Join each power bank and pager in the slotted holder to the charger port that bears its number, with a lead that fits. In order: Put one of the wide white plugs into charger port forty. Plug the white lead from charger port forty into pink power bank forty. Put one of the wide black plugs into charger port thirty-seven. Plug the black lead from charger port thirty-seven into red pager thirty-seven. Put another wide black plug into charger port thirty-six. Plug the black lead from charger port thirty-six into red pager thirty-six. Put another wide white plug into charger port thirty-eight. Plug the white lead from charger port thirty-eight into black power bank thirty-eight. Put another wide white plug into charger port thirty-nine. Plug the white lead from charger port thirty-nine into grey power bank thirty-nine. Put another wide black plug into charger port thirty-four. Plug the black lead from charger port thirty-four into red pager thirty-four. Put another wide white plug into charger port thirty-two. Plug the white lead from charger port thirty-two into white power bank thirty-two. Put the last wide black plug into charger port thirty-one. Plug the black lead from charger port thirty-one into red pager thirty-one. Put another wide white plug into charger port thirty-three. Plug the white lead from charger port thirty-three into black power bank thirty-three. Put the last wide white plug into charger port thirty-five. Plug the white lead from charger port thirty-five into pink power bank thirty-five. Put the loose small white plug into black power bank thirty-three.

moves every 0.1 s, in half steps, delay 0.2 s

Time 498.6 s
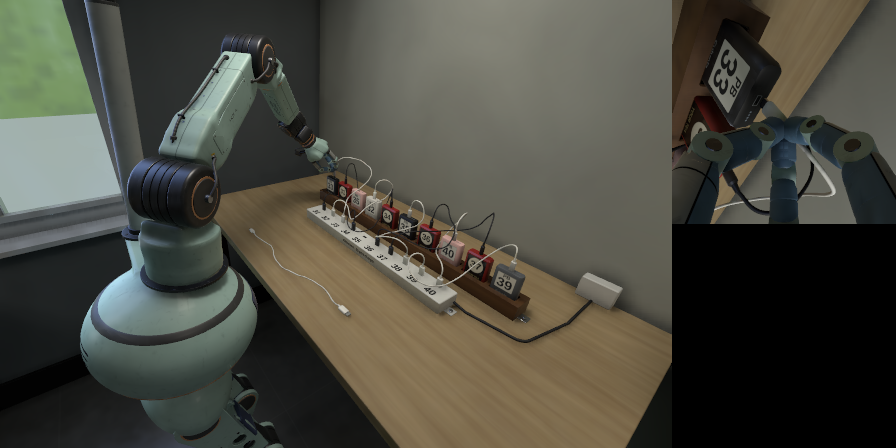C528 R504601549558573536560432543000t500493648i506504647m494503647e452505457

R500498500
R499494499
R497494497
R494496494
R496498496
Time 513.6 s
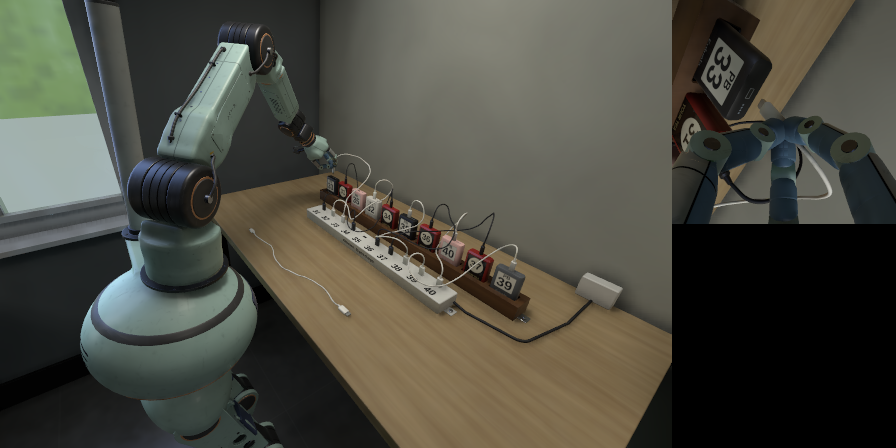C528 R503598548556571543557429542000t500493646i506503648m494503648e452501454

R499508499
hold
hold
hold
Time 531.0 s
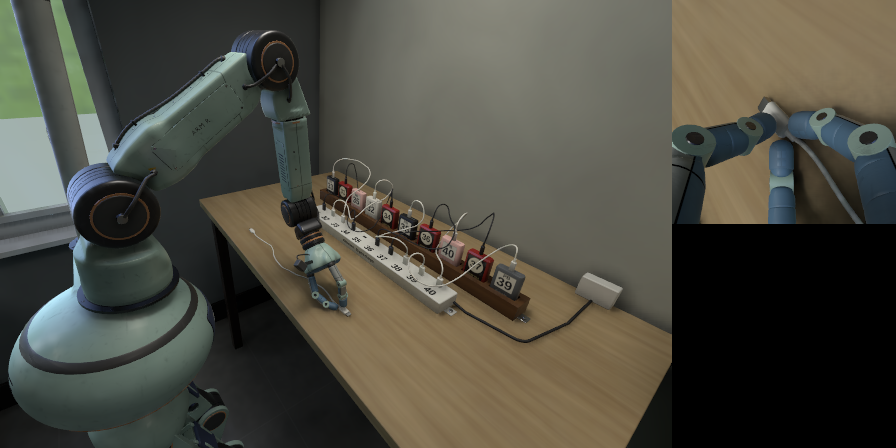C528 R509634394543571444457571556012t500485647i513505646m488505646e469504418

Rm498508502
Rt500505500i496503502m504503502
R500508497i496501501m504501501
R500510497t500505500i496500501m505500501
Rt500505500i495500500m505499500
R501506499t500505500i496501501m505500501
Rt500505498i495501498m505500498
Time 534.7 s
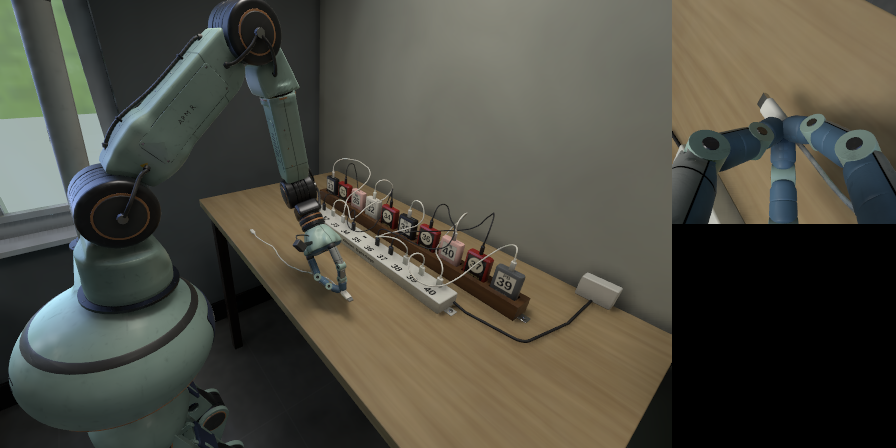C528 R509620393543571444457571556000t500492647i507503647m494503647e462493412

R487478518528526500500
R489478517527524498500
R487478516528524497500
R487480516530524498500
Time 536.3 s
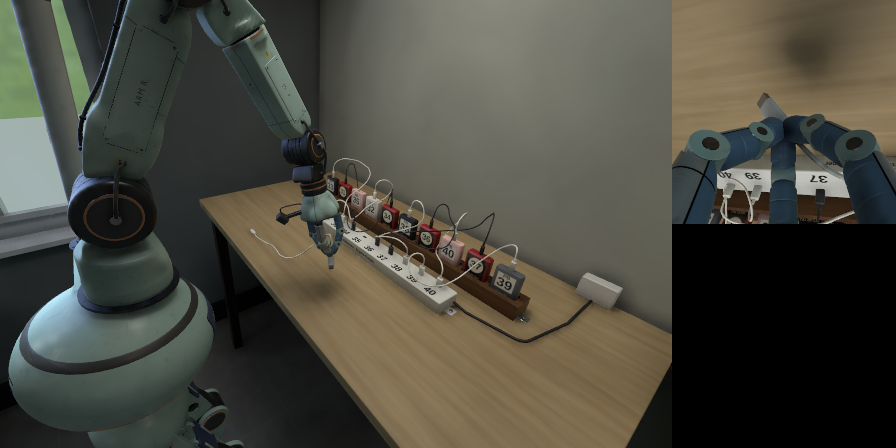C528 R503606411524597491515506599000t500492647i507503647m494503647e444474391

R512490540530524496500
R514490542530522496500
R516490544528522494500
R516492547528524494500
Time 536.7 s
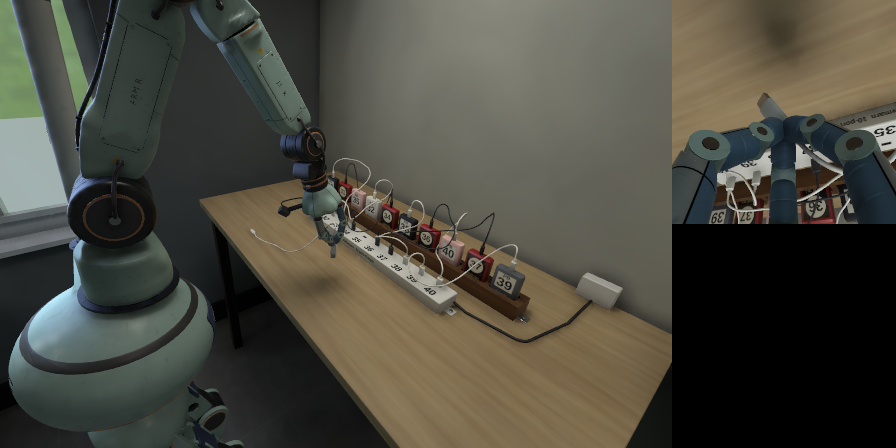C528 R505603420528596508534482592000t500492647i507503647m494503647e442473389

R517492551528524494500
R517490554527524493500
R517490554525524491500
R519492558525524491500
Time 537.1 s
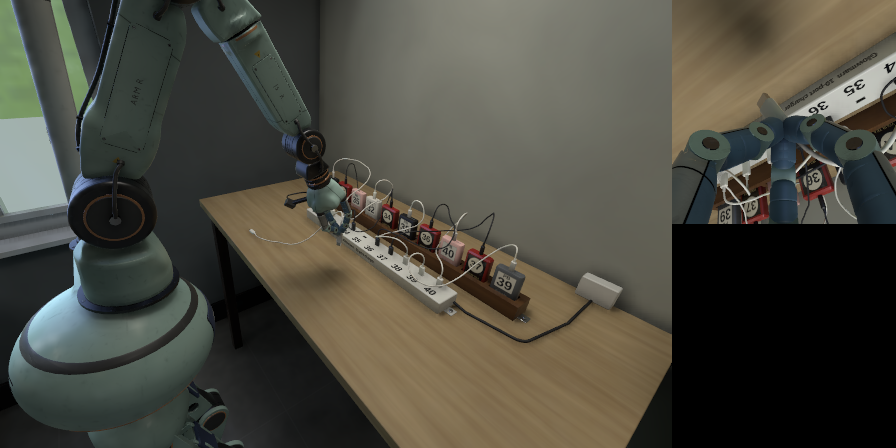C528 R509601430534592521546464581000t500492647i507503647m494503647e443474390

R523498568525526491500
R529506573524526493500
R537522576520526491500
R544540577516522493500
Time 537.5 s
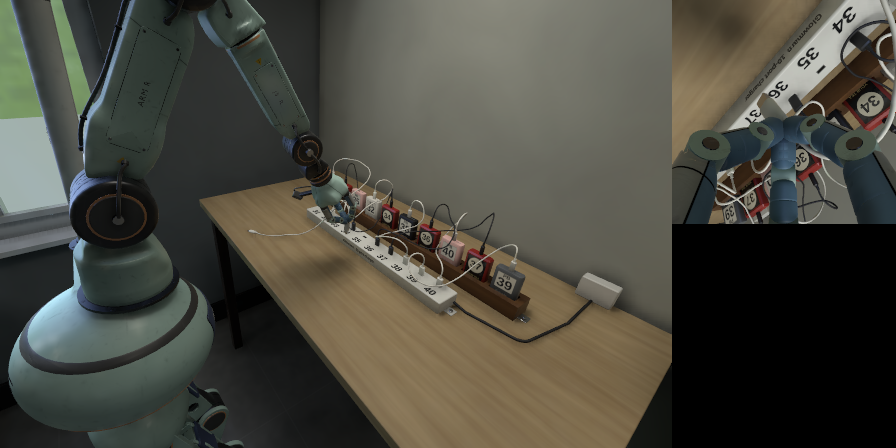C528 R515600444546583531558446560000t500492647i507503647m494503647e447477397

R549556573510518496500
R546560562507514499500
R529540539
hold
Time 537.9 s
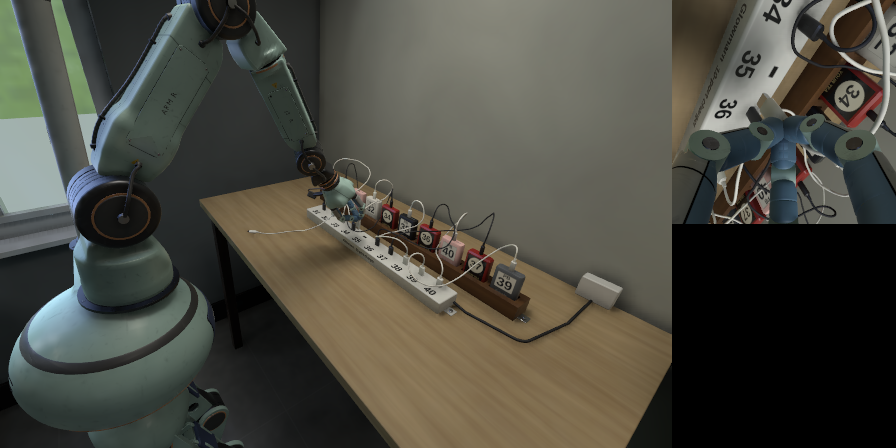C528 R525609460554579530565438545000t500492647i507503647m494503647e457489410

R500498500501500499500
R499498499
hold
hold
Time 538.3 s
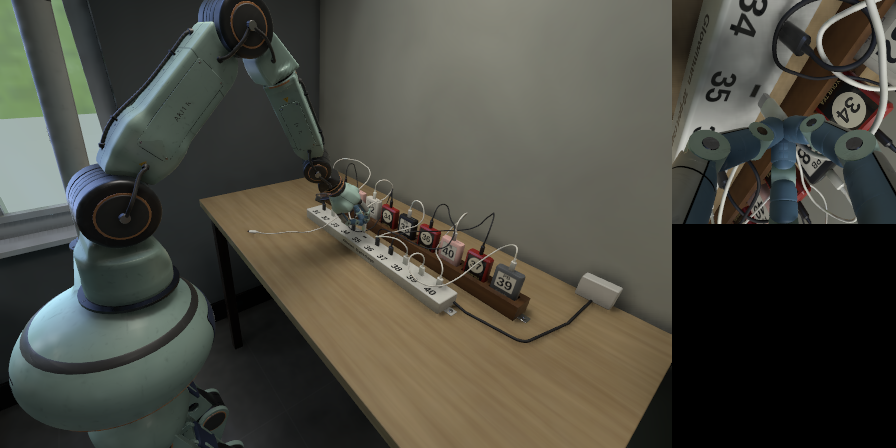C528 R527613463555578530565437543000t500492647i507503647m494503647e458491412

hold
hold
R507506499501494499500
R514512497501490499500
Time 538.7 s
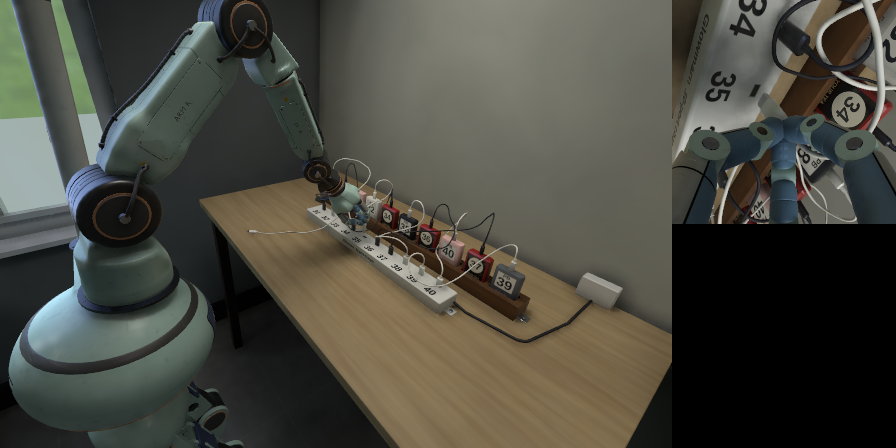C528 R527613463555578530565437543000t500492647i507503647m494503647e458491412

R510514496
R501512499
hold
R500502500
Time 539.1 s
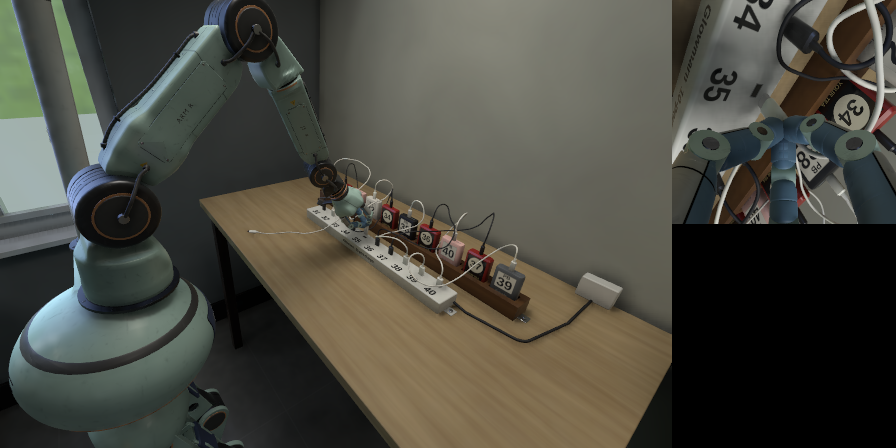C528 R529615462554577533563437545000t500492647i507503647m494503647e461492412

hold
hold
hold
R499502501
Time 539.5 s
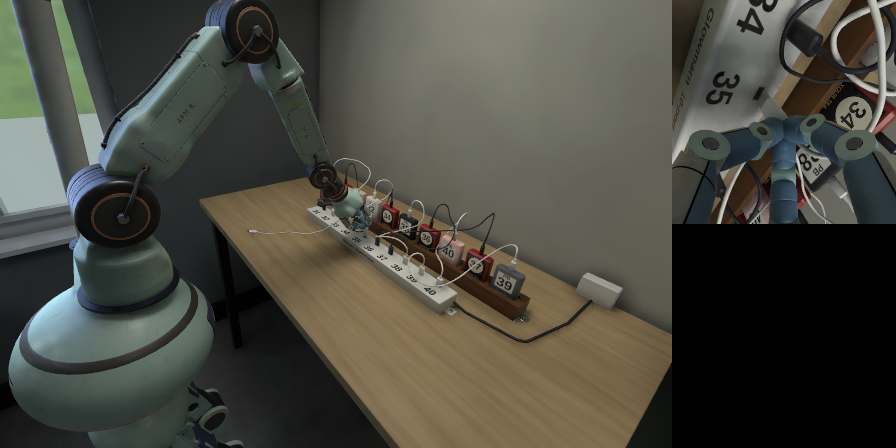C528 R529615462554577533563437545000t500492647i507503647m494503647e461493412

R500506503
R501506501
R500506500
R499506499
R500506500
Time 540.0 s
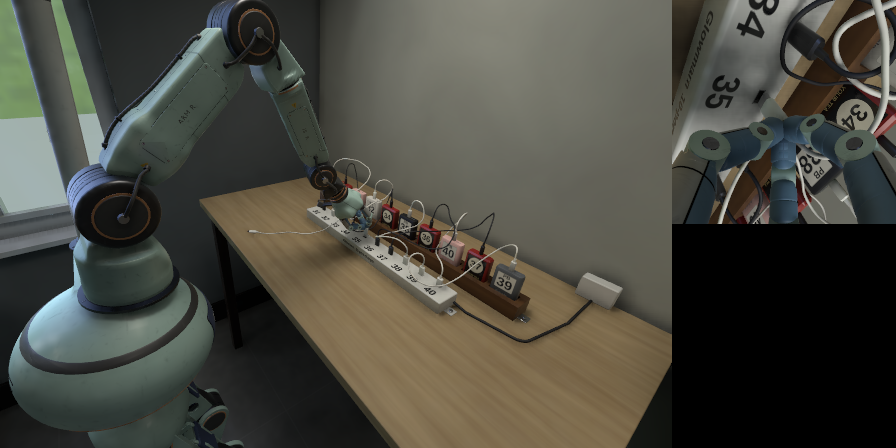C528 R529616463554577533563437545000t500492647i507503647m494503647e461493413

hold
hold
hold
R499504499
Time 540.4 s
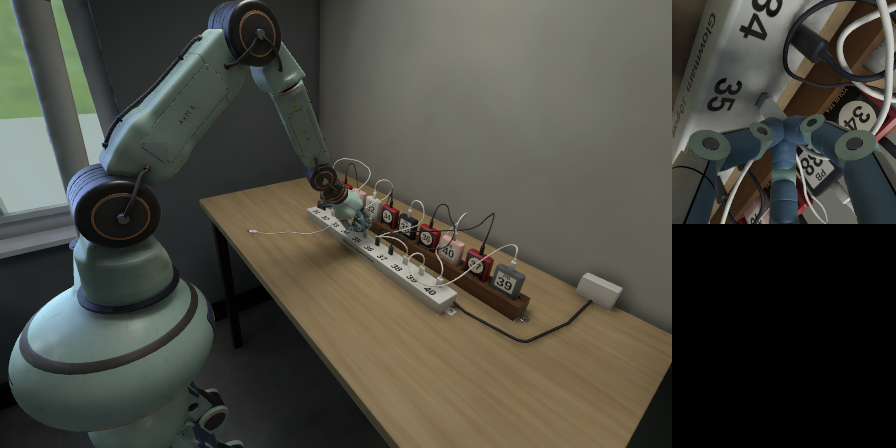C528 R529617463554577533563437545000t500493647i507503647m494503647e462494413

R497506497
R497510497
R497514497
R496518499
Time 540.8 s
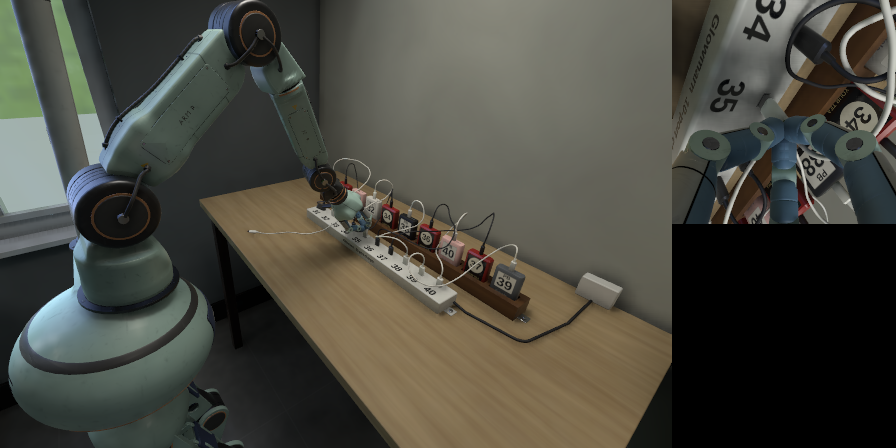C528 R528617462554577533563437545000t500493647i507503647m494504647e462494413

R496520499
R499520499m508494495
R500520497
R500524497
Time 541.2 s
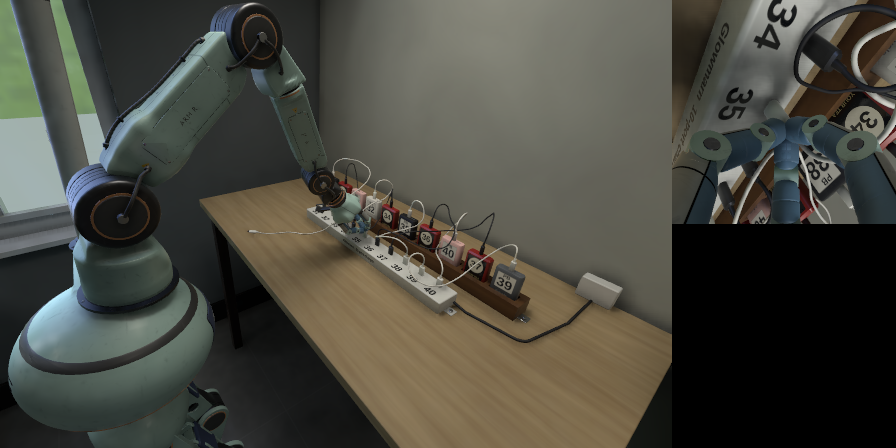C528 R528619462555577534562436545000t500494646i507505647m495506647e462495414

R500526497
R499526499
R499524501
R501522504
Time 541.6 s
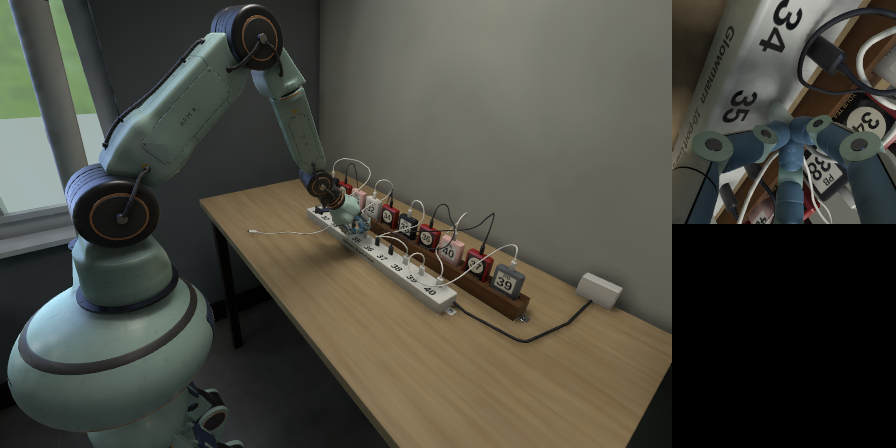C528 R527620462555576534562435545001t500497645i508508648m495510647e463495414

R504522504t500502499
R504518501
R503514500
R504506501
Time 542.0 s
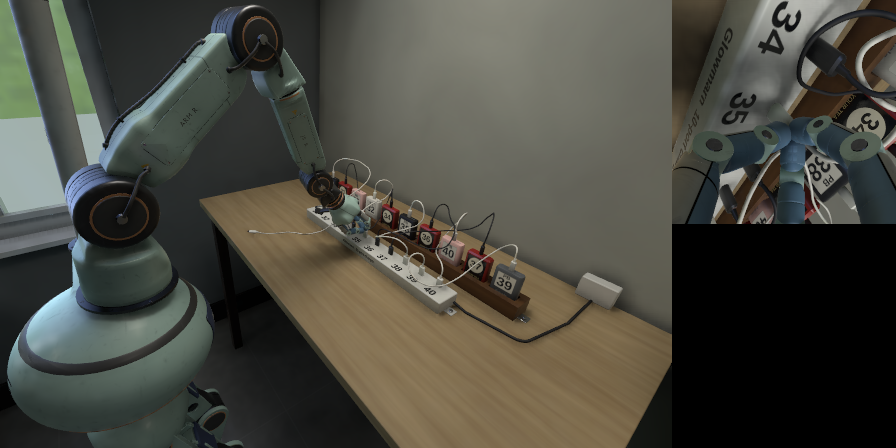C528 R527620462555576534562435544001t500497645i508508648m495510647e463496414

R504498501
R504496501
R504496501
hold
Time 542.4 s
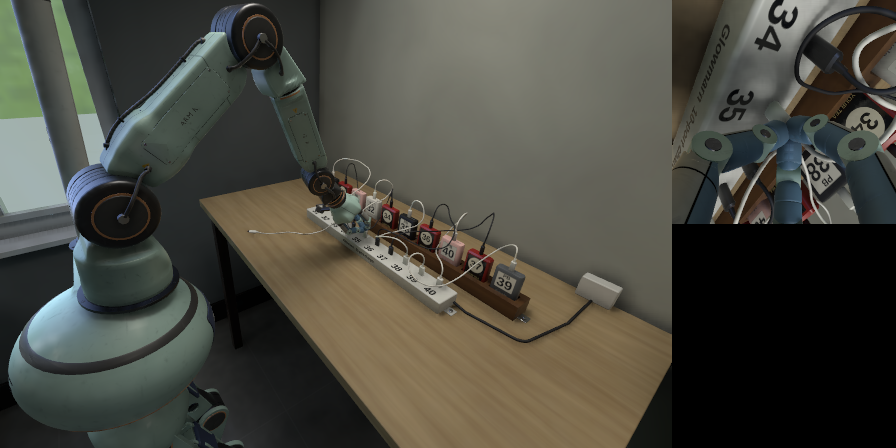C528 R528619462554577533563436545000t500495646i508505647m495506647e462495414

hold
Rt500505498
R500502500
hold
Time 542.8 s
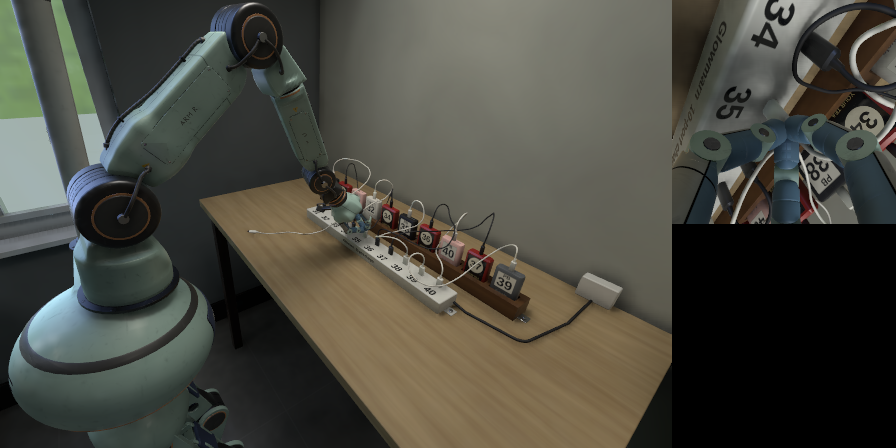C528 R528619462554577533563437545000t500494646i508504647m495505647e462495414

hold
Rt500504498i492496496m506494496
Rt500498499i498499497m500497498
Rt500493500i503502499m494501499
Rt500491501i505503500m492502500
Ri505504500m492503500
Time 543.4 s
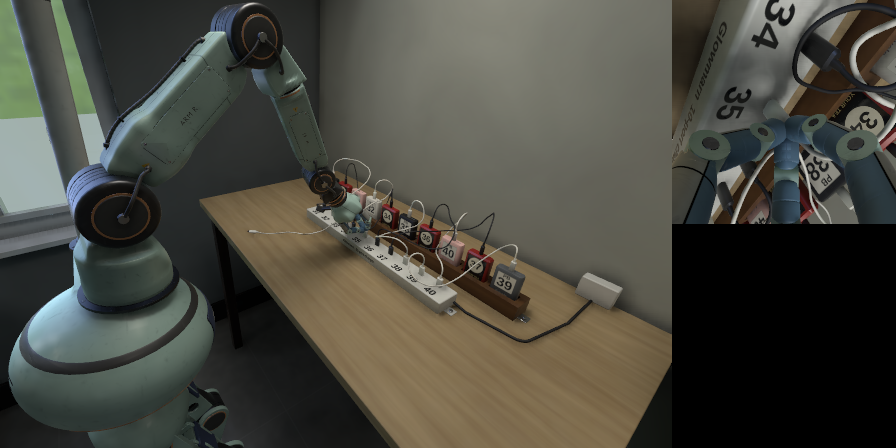C528 R528619462554577533563437545000t500493646i508504647m494505647e462495414

Rm496502501
hold
Ri501500500
hold
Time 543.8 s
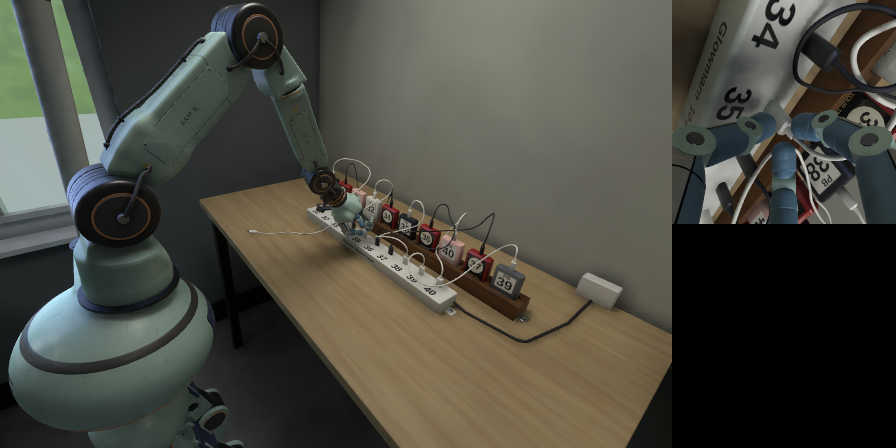C528 R528619462554577533563437545015t500485647i513507646m487508647e462495414

hold
R499498499
R497496497
R491490494
R486482492
R479472487
R474462483
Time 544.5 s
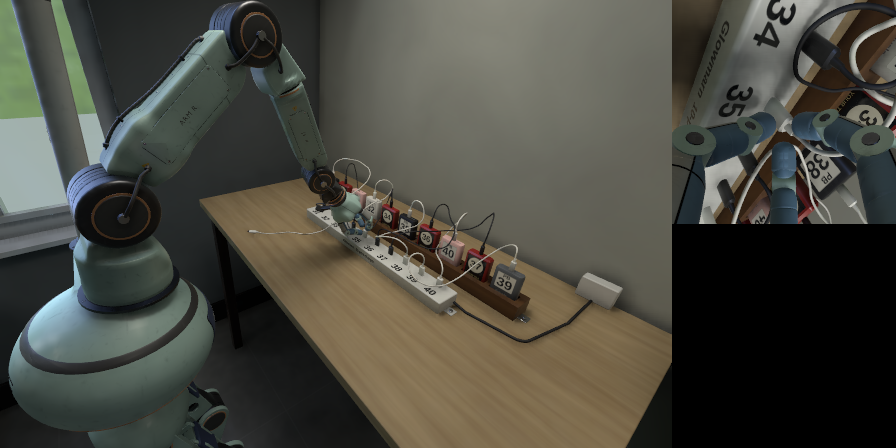C528 R527618462554577533563437545015t500485647i513507646m487508647e461494413

R467454479503504506500
R464450479509512517500
R462454482510518527500
R459466490510518530500
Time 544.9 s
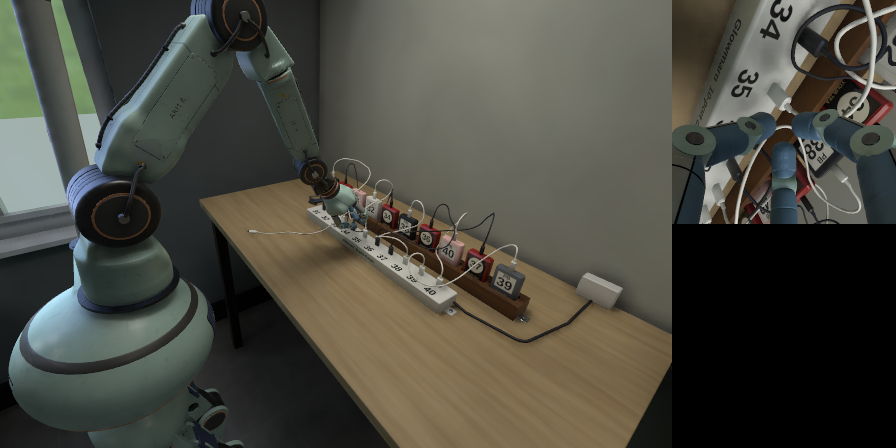C528 R521609458552578534566438543015t500485647i513507646m487508647e453484406

R453478499509516531500
R451490505506514534500
R451498513506512534500
R449500517505512535500
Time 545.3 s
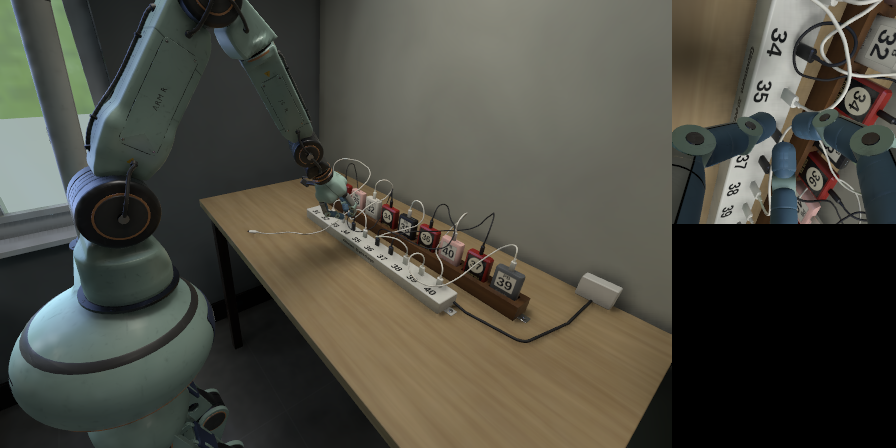C528 R511602456539586534582451529015t500485647i513507646m487508647e447479401

R448502519503510534500
R449504517500510534500
R449504517500510534500
R449506517500510534500
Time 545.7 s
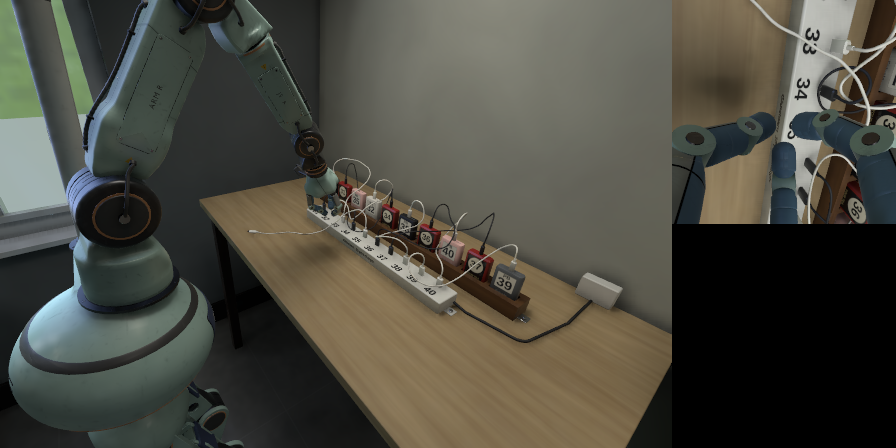C528 R499603459519592534594473520015t500485647i513507646m487508647e446478401

R451506516499510535500
R451506519497510537500
R451506519496508535500
R452506517495508534500
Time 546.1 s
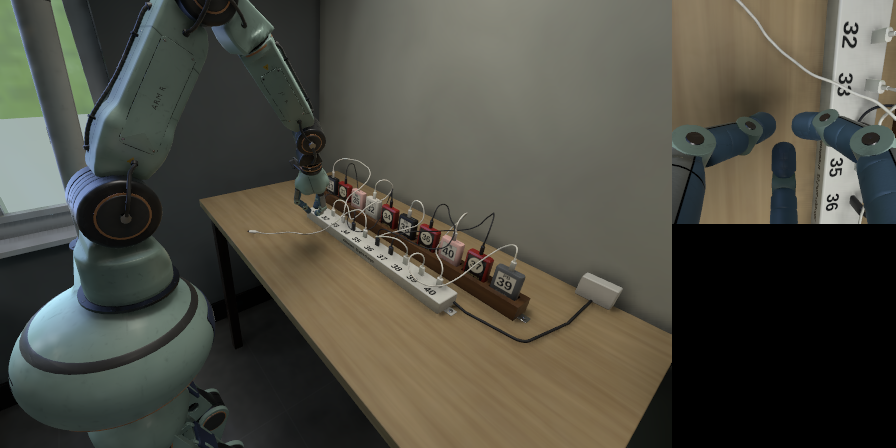C528 R487604463497595532599498512015t500485647i513507646m487508647e448480404

R452508517493508535500
R452508517493508535500
R452508517492508534500
R453510516490506533500
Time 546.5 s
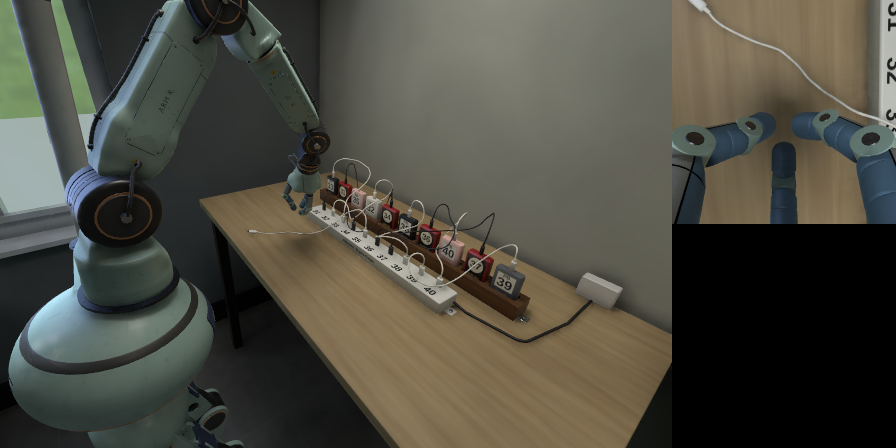C528 R476605467475592529597524505015t500485647i513507646m487508647e451484408

R453514516490504533500
R452518517489504534500
R451526519486502534500
R446536520485500533500
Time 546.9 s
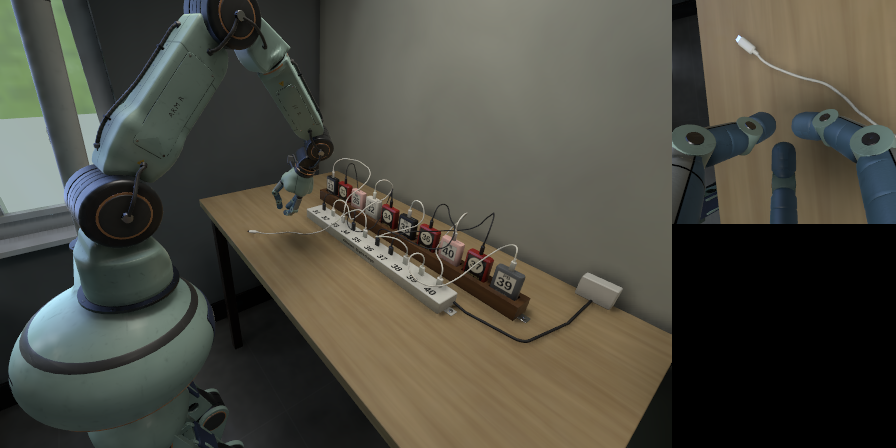C528 R466607470457587525590545500015t500485647i513507646m487508647e454488413

R444550520483498531500
R442566522483496528500
R455560517489494520500
R479530507494498509500
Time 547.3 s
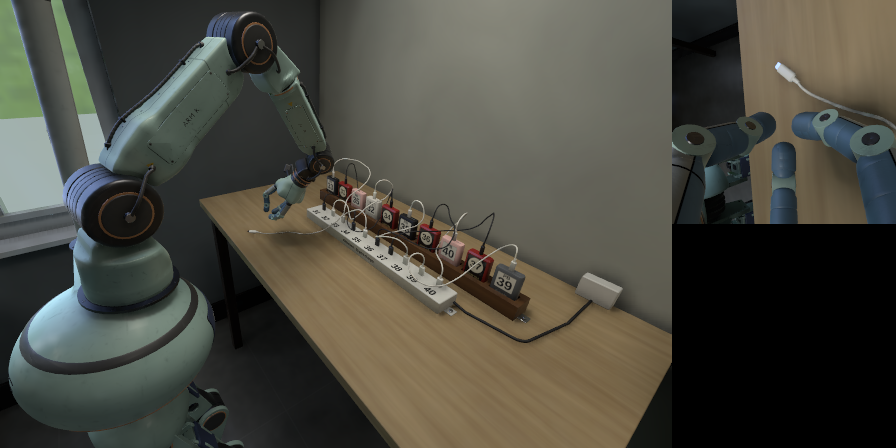C528 R454615474437576515576564493015t500485647i513507646m487508647e459499423

hold
R500498497
hold
hold
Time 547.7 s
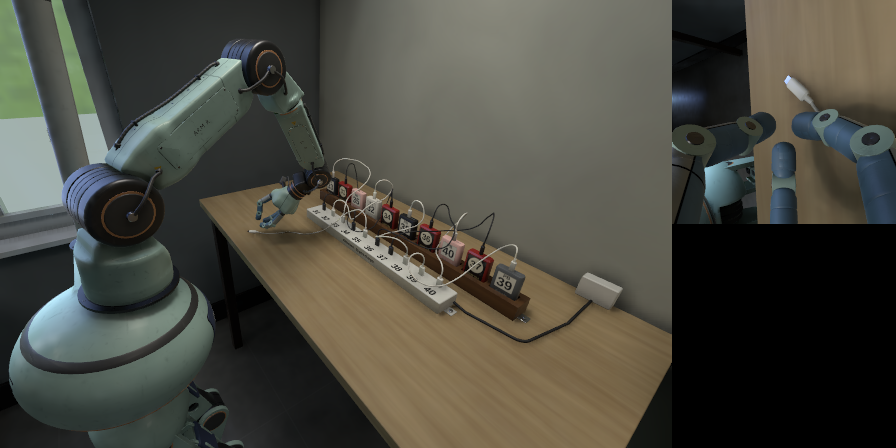C528 R448622476430571510570571490015t500485647i513507646m487508647e461508430

R483528517500502500500
R469552531500504500500
R473548524
R490526510
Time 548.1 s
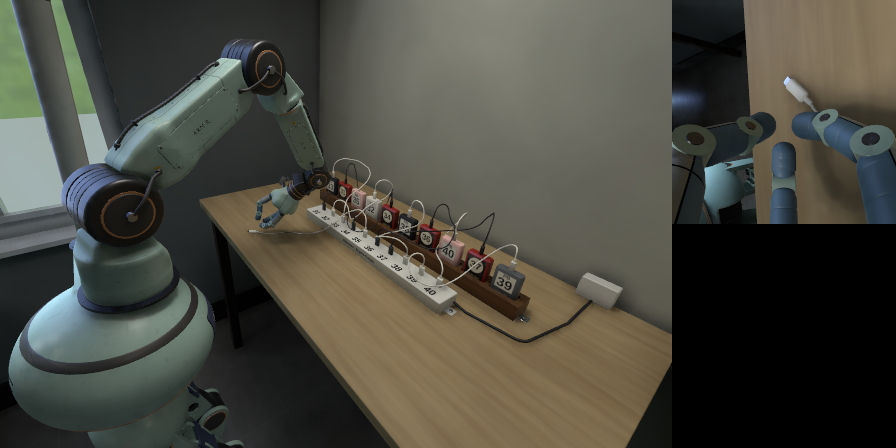C528 R446626478430571510570571489015t500485647i513507646m487508647e460512433

R497514500
R499512499
R497510500
R497506500
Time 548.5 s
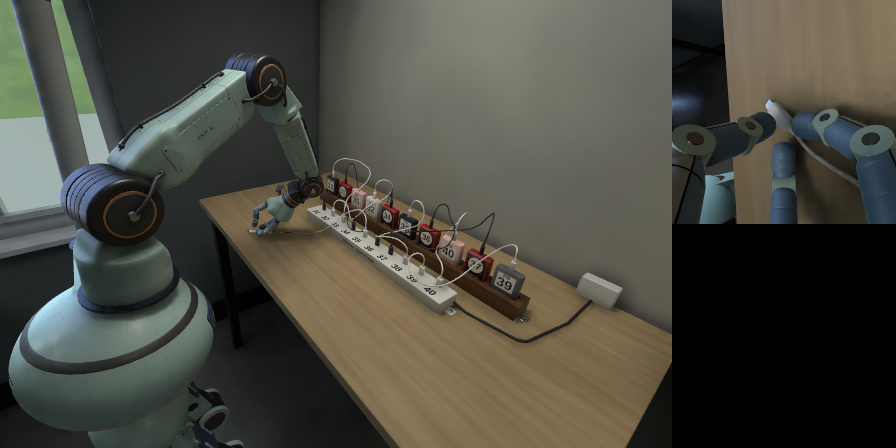C528 R443632480430571511570571489015t500485647i513507646m487508647e460515435

R497502500
R494502500
R493502501
hold
